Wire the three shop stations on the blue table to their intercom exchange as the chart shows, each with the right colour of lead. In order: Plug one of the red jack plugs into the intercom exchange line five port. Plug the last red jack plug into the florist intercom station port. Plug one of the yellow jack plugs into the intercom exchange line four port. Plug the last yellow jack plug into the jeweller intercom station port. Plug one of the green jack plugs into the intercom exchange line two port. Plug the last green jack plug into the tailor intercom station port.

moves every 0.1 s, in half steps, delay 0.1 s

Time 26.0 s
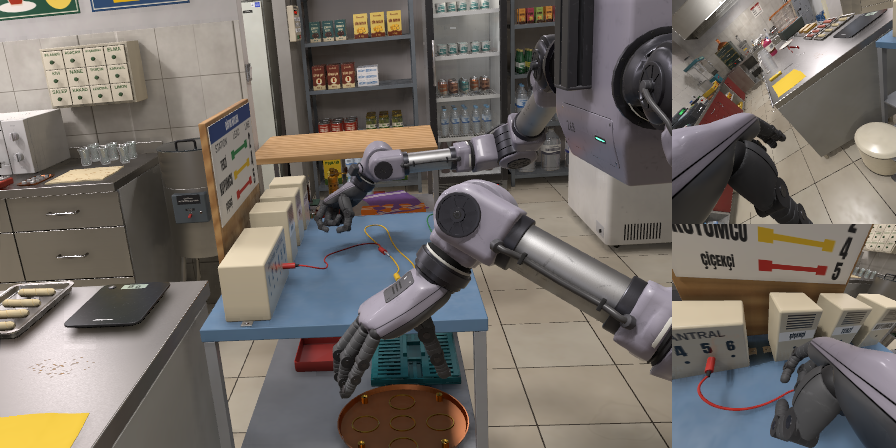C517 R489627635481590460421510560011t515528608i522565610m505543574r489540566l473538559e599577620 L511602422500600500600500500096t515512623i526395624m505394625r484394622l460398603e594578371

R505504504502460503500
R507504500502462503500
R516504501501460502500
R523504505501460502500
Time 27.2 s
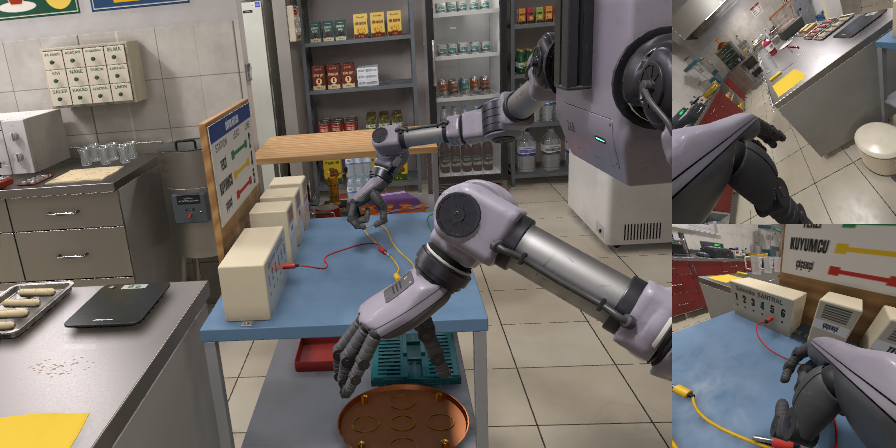C517 R514629646513589456402506482011t515528608i522564610m505543574r489540566l473538559e594563628 L511602422500600500600500500096t515512623i526395624m505394625r484394622l460398603e594578371

R527502517
R509502506499496498500
hold
hold
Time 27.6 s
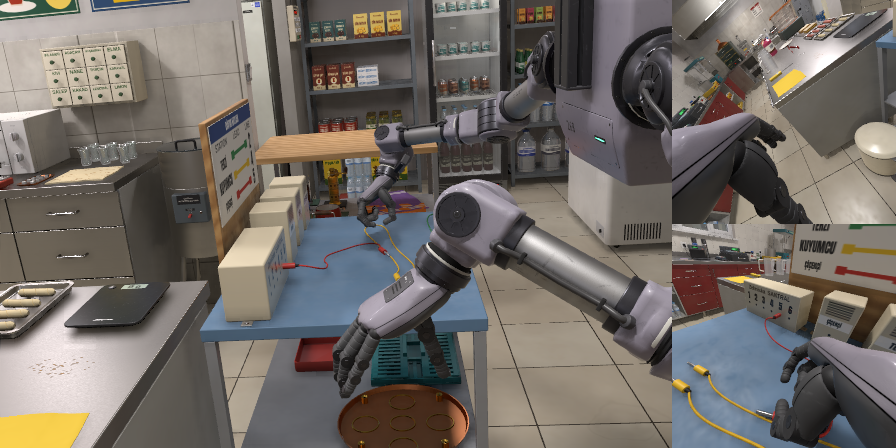C517 R519630649517588456403506475011t515528608i522564610m505543574r489540566l473538559e591563627 L511602422500600500600500500096t515512623i526395624m505394625r484394622l460398603e594578371

B500499500
B495492506
B486480515
B478467525
B475461528
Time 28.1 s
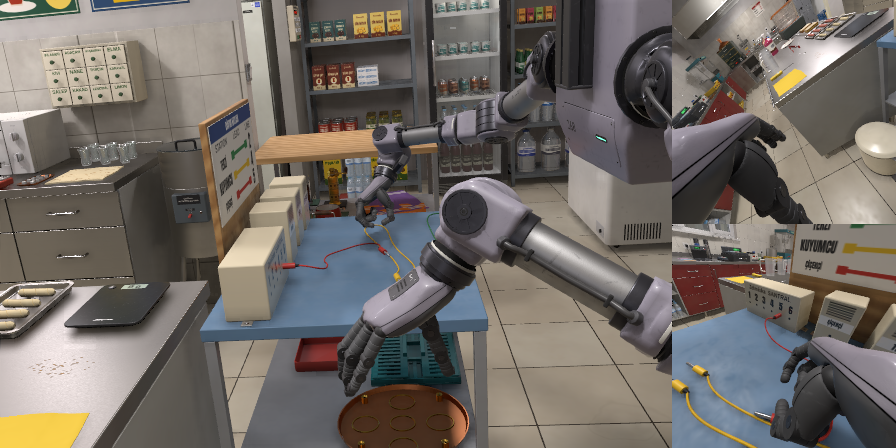C517 R518630650518588456404506473011t515528608i522564610m505543574r489540566l473538559e591563630 L514601423500600500600500502096t515512623i526395624m505394625r484394622l460398603e598578374

B477463526
B483474519
B492488509
hold
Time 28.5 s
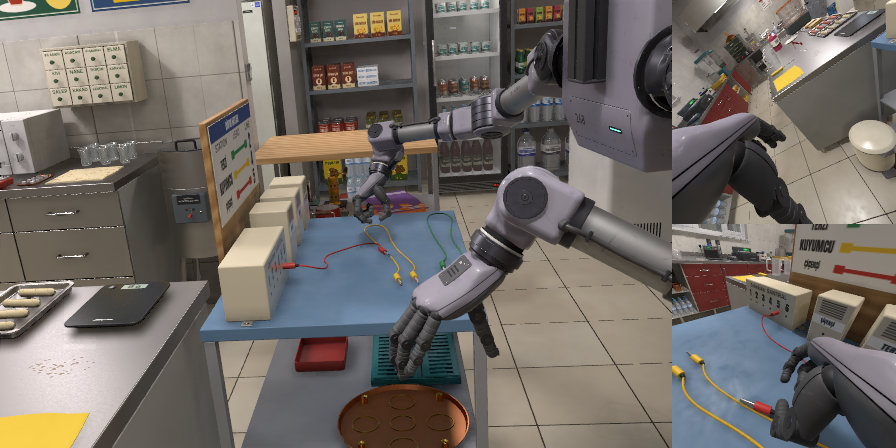C517 R517630659521588458406507467011t515528608i522564610m505543574r489540566l473538559e590563643 L529602432500600500600500509096t515512623i526395624m505394625r484394622l460398603e616578388

hold
hold
hold
hold
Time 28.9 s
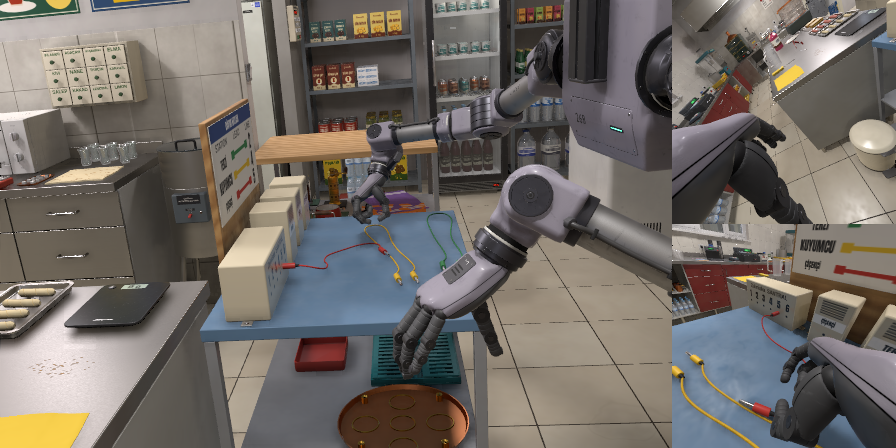C517 R517630658521588458406506466011t515528608i522564610m505543574r489540566l473538559e590563643 L529602431500600500600500509096t515512623i526395624m505394625r484394622l460398603e616578388

hold
R504522492
R508544484
R510562476
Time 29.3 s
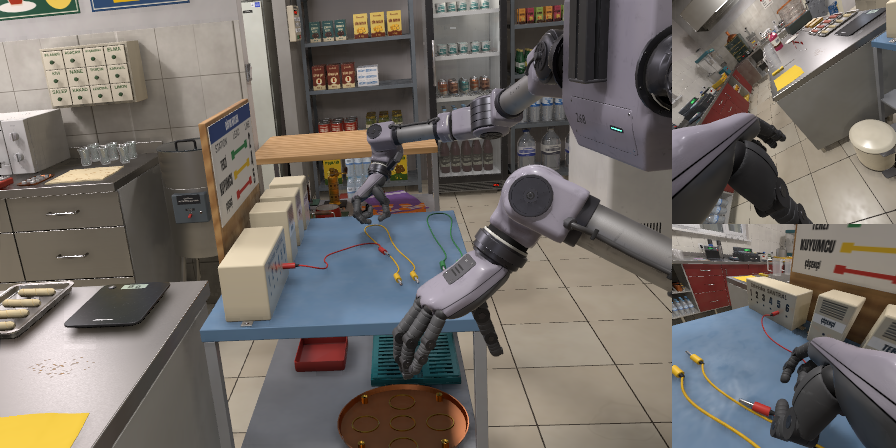C517 R517631658521588458406506466011t515528608i522564610m505543574r489540566l473538559e590564643 L529602432500600500600500509096t515512623i526395624m505394625r484394622l460398603e616578388

R508562477
R506556481
R505546489
R495530494
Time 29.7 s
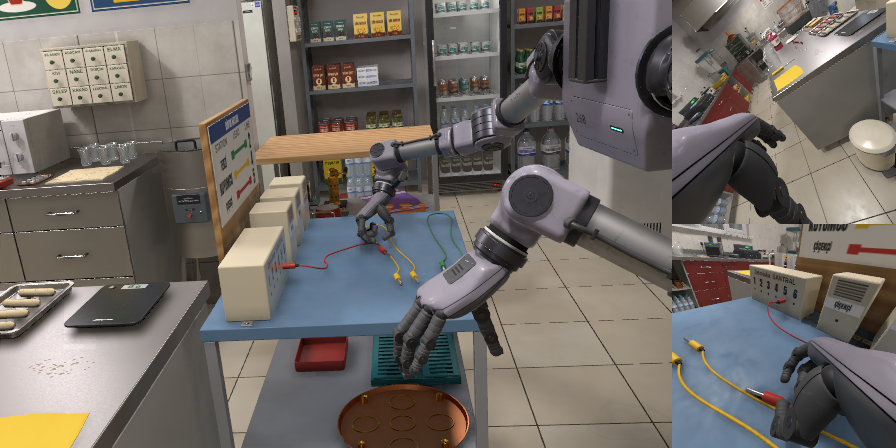C517 R519644653521588457406506466011t515528608i522564610m505543574r489540566l473538559e589572638 L529602432500600500600500509096t515512623i526395624m505394625r484394622l460398603e616578388

R488516497
R482508496
R481502494
R480500492
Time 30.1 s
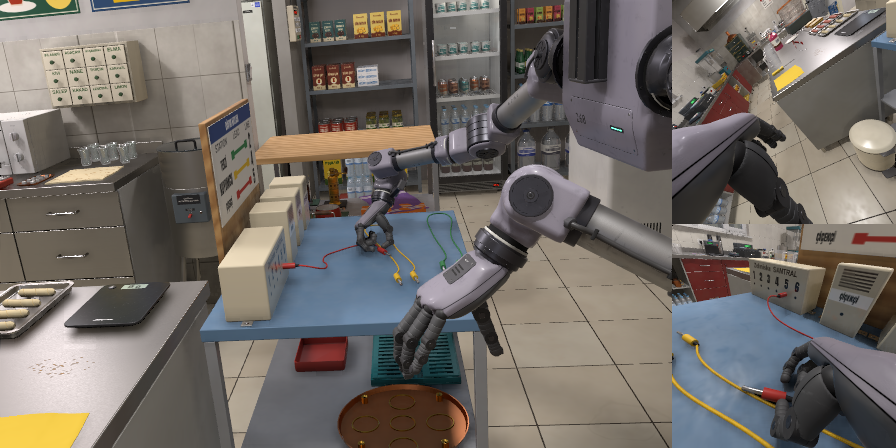C517 R516648652521588457406506466011t515528608i522564610m505543574r489540566l473538559e585574635 L529602432500600500600500509096t515512623i526395624m505394625r484394622l460398603e616578388

R480500492
R481502494
R484504494
R488508497
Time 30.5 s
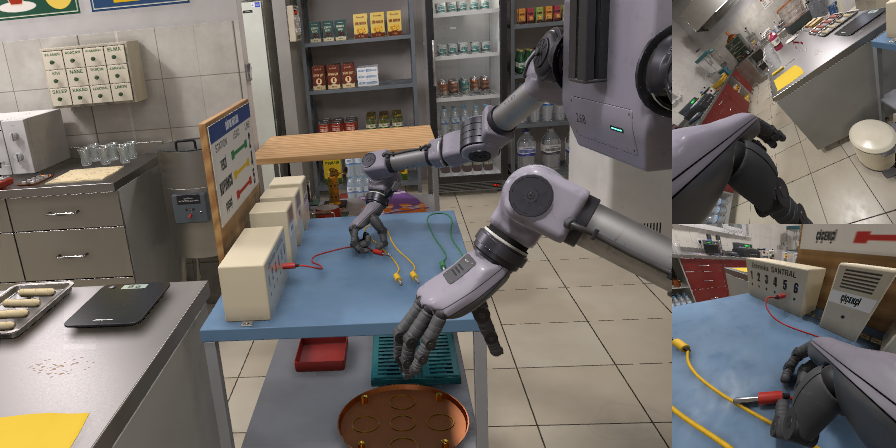C517 R513648651521588458406506467011t515528608i522564610m505543574r489540566l473538559e580575632 L529602432500600500600500509096t515512623i526395624m505394625r484394622l460398603e616578388

R493508497
R496506498
hold
hold
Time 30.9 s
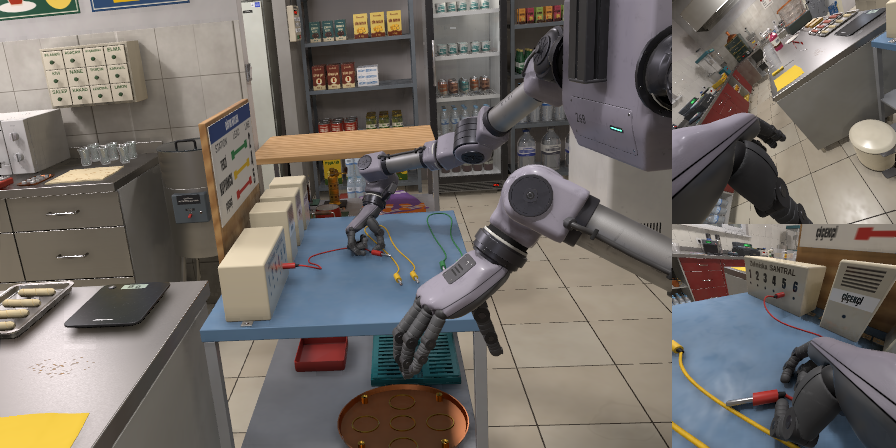C517 R511649650521588458406506466011t516528608i522564610m505543574r489540566l473538559e578575631 L529602432500600500600500509096t515512623i526395624m505394625r484394622l460398603e616578388

hold
R503502498501494502500
R508500494501486502500
R511500492502480503500t499499501
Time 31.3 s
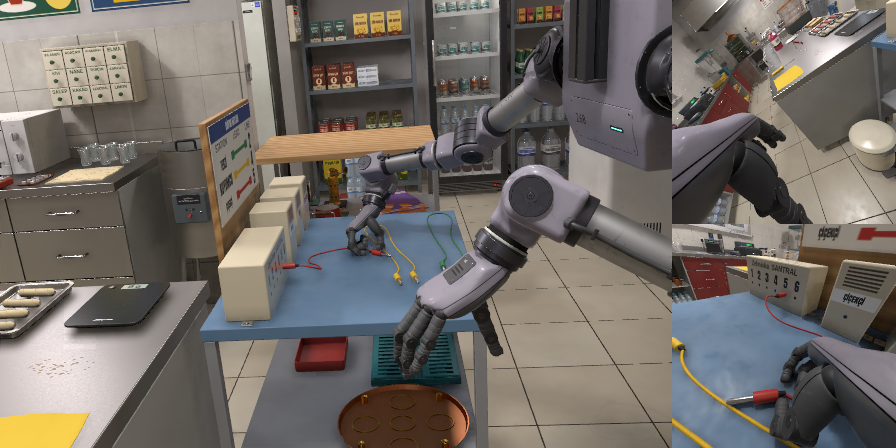C517 R512649650522589459407506464010t516529608i522564610m505543574r489540566l473538559e578575631 L529602432500600500600500509096t515512623i526395624m505394625r484394622l460398603e616578388

R511502492502478503500
R510502493503480500500
R507502493503486500500t500498501
R507502493502492499500
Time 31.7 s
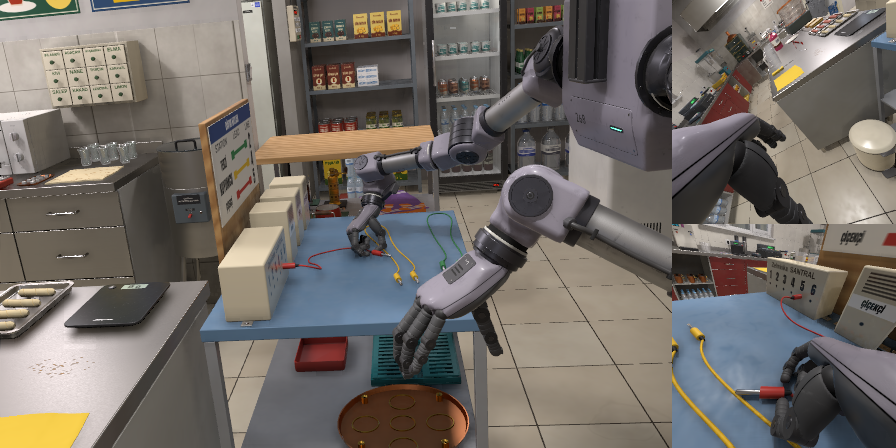C517 R513649649526590464413506451010t515529608i522564610m505543574r489540566l473538559e575574630 L529602432500600500600500509096t515512623i526395624m505394625r484394622l460398603e616578388

R505502497500496500500t500498501
R502502499
hold
hold
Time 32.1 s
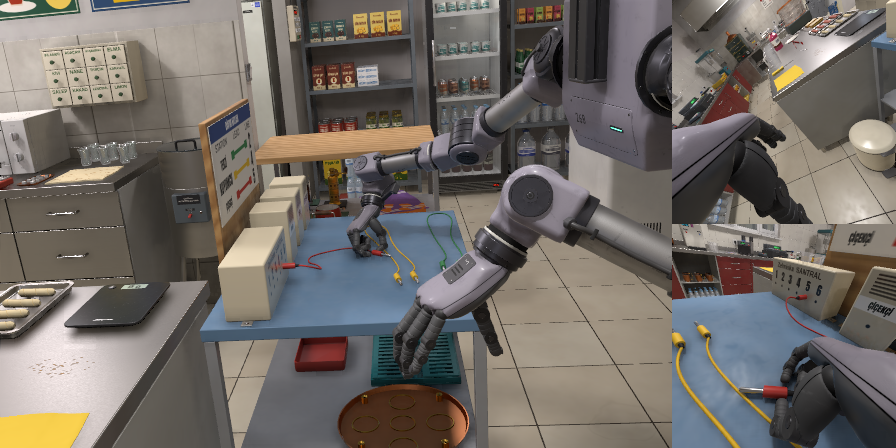C517 R514649649527590465414506449010t516529608i522564610m505543574r489540566l473538559e575575630 L529602432500600500600500509096t515512623i526395624m505394625r484394622l460398603e616578388

Rt499500501i500498500
Rt499504501i499495500
hold
Rt499504500i499495500
Ri499495500
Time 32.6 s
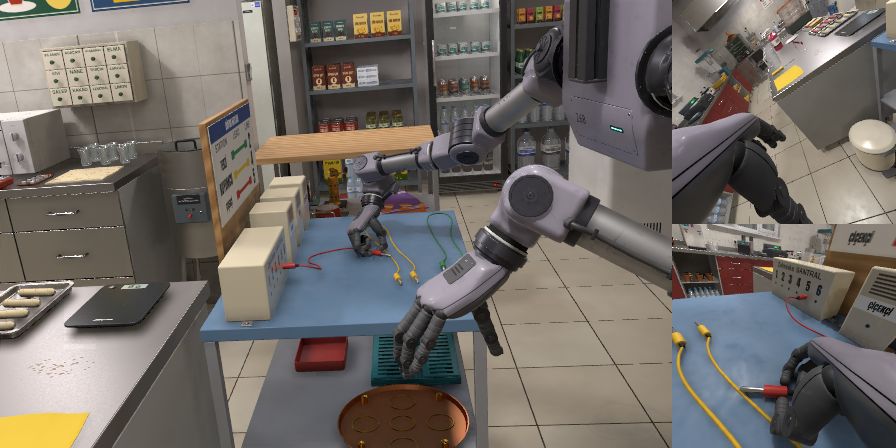C517 R514649649527590465414506449006t516531608i522560610m505543574r489540566l473538559e575574630 L529602432500600500600500509096t515512623i526395624m505394625r484394622l460398603e616578388

Ri499495500
Rt500499500i500498499
Rt501503498i500496496m500500498r500500498l500500498
Rt501508497i500493495m500500497r500500497
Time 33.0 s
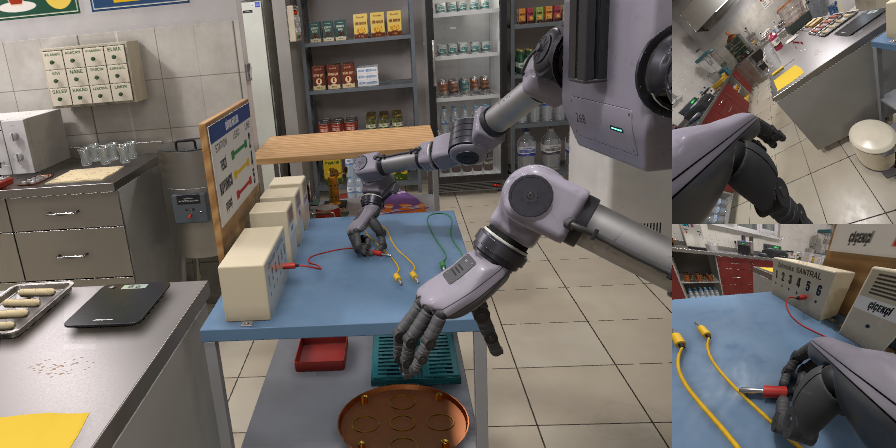C517 R514649649527590465414506449003t516532608i522557610m505543574r489540566l473538559e575574630 L529602432500600500600500509096t515512623i526395624m505394625r484394622l460398603e616578388

Rt501509497i500492495m500500497l500500497
R500498500t500506498i499494498m500500497r500500497
R500486500t500505499i499495499m500500497r500500497l500500498
R500470500t501504499i500496499m500500497l500500498
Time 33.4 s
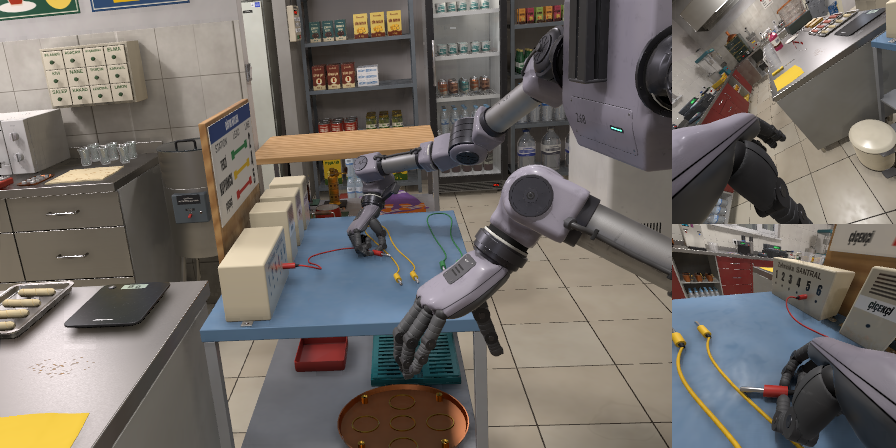C517 R514649649527590465414506449002t516533607i522556609m505544571r489540563l473538557e575575630 L529602432500600500600500509096t515512623i526395624m505394625r484394622l460398603e616578388

R501456502t501503499m500500497r500500497l500500498
R500452500m500500497l500500498
R500456500t501504498m500500497r500501497l500501498
R500466500t501504499m500500497l500501498
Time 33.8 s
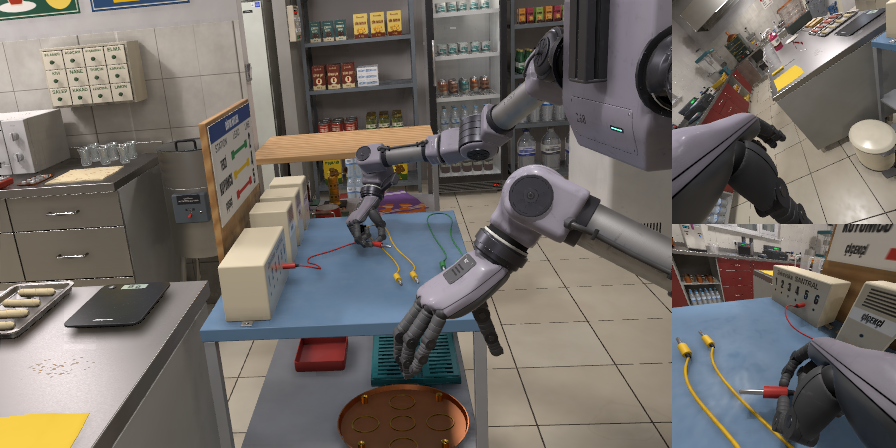C517 R514640648527590465414506449002t515533608i522556610m505544566r489540559l473538554e584572636 L529602432500600500600500509096t515512623i526395624m505394625r484394622l460398603e616578388

R499480498m500501498r500501499
Rr500502499l500501499
hold
hold
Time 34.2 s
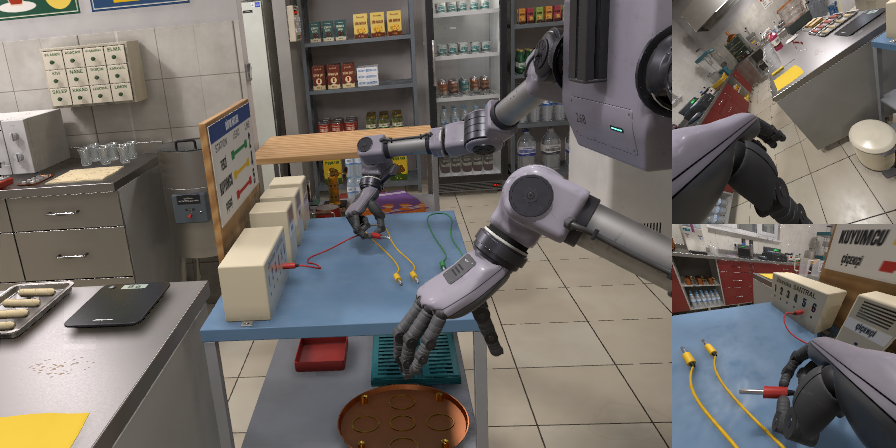C517 R514637648527590465414506449003t515533608i522556610m505544564r488542557l473539552e585571637 L529602432500600500600500509096t515512623i526395624m505394625r484394622l460398603e616578388

R490492503500510500500t501505498
R479486505499520498500t502509496i499492495r500500501
R475482506499528498500t502512495i499489493
R476486505499534498500m500500499r500500499l500501499
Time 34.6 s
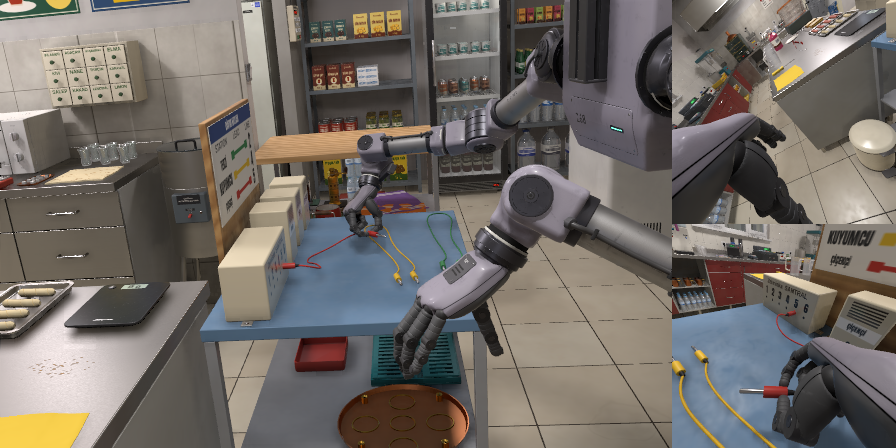C517 R511635649524589462410506457002t515533608i522556609m505545564r488543557l472539552e586570638 L529602432500600500600500509096t515512623i526395624m505394625r484394622l460398603e616578388

R479490505499538498500t503514494i499487493r500500499
R481492504498540497500
R484492504499540498500t503513494i499488493
R485494503499540498500
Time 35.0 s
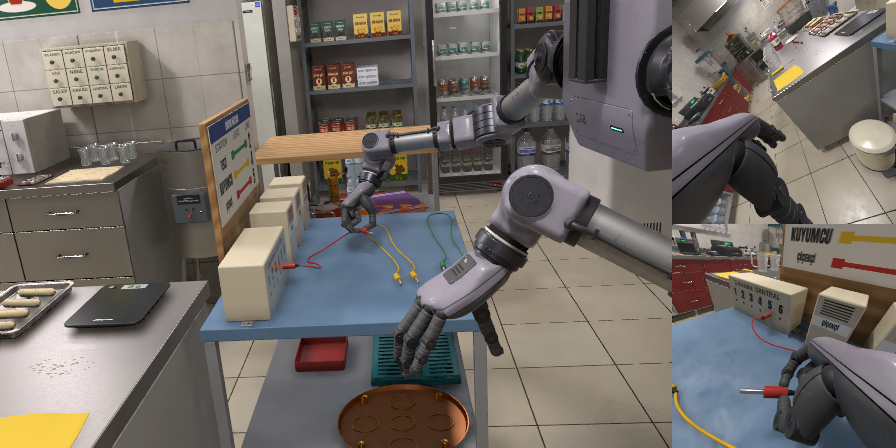C517 R506633650514589456401508485001t515534608i522555609m505545563r488543556l472540551e593567642 L529602432500600500600500509096t515512623i526395624m505394625r484394622l460398603e616578388

R488496504499540498500t504515492i499486491
R487498502499540498500t504515493i499487492m500501499r500500499
R487498502499540498500t504514493
R488498504499538498500t504517492i499485491
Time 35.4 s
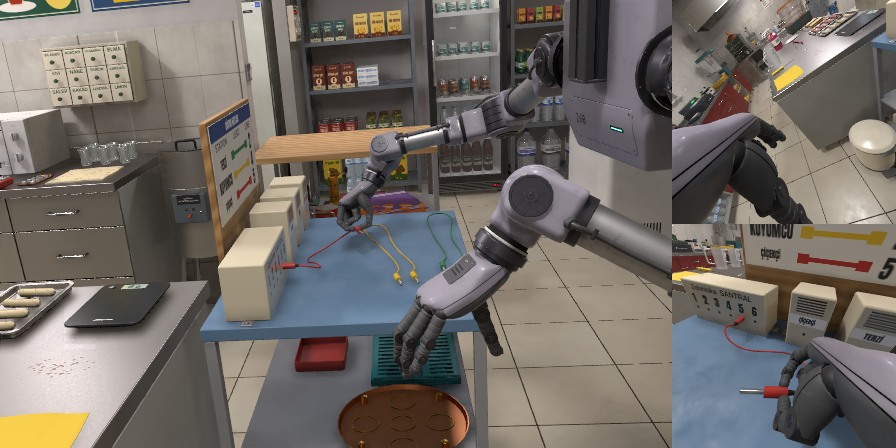C517 R503632650504588453401509510002t515534608i522555609m505545563r488543556l472540551e598564644 L529602432500600500600500509096t515512623i526395624m505394625r484394622l460398603e616578388

R488498504499538498500t503513494i499489493
R490498503499540498500
R490498500499540498500t504514493i499488492
R490500500497540500500
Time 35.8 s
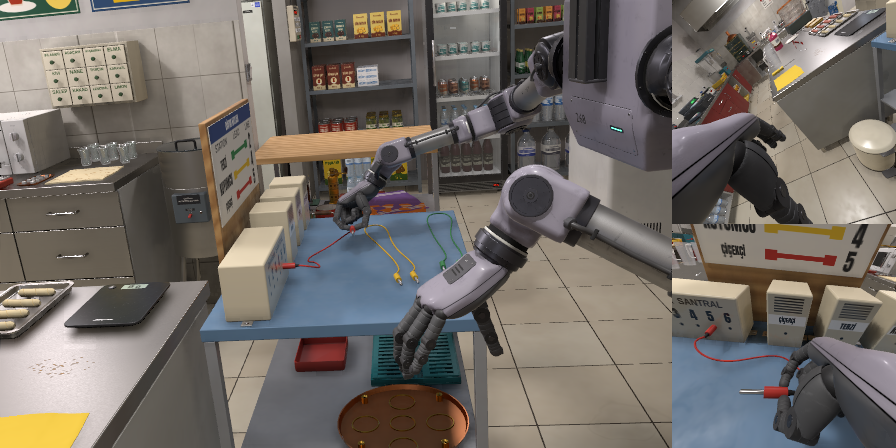C517 R501631651492588453407511536002t514534608i522555609m505546562r488543555l472540551e603562646 L529602432500600500600500509096t515512623i526395624m505394625r484394622l460398603e616578388

R488500501497540500500t504517491i499485490
R490500503498540497500t505519490i499483489
R488498501498540497500t504517491i499485490
R490500500499540498500t505519490i499483489
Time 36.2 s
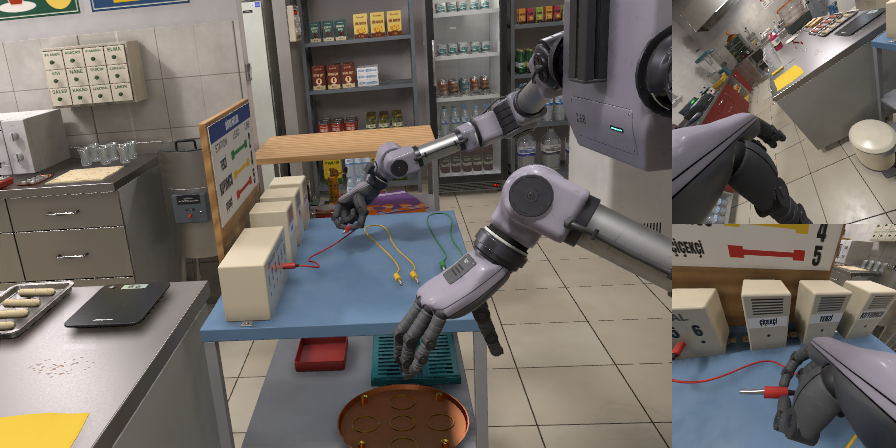C517 R498631651481587455421513560001t514534608i522555609m505546562r488543555l472540551e606565645 L529602432500600500600500509096t515512623i526395624m505394625r484394622l460398603e616578388

R490500500499540498500t506521488i499481487
R490502500499540498500t506524486i498479485
R488500501499540498500t506521488i499481487
R487502499498540497500t506524486i498479485
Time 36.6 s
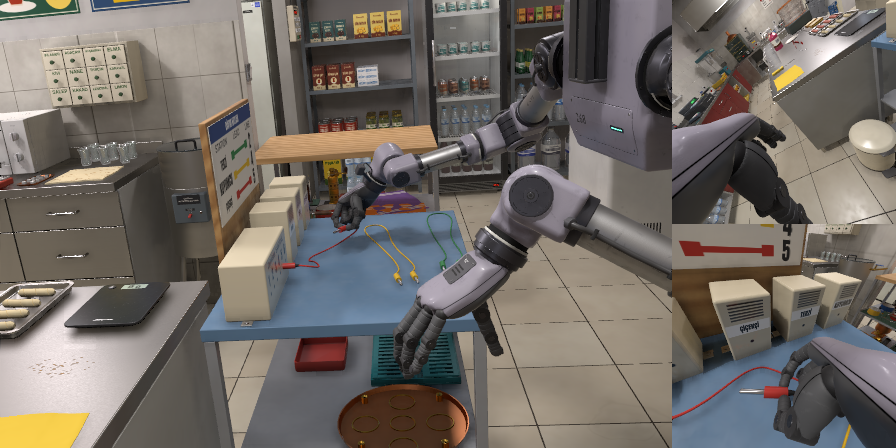C517 R496631651470587462441515580001t514534608i522555609m505546562r488543555l472540551e607572641 L529602432500600500600500509096t515512623i526395624m505394625r484394622l460398603e616578388

R488502501498540497500t507526483i498478482
R487502499499540498500t507523485i499479484
R487502499500538497500t507525483i498478482
R486504498499538496500
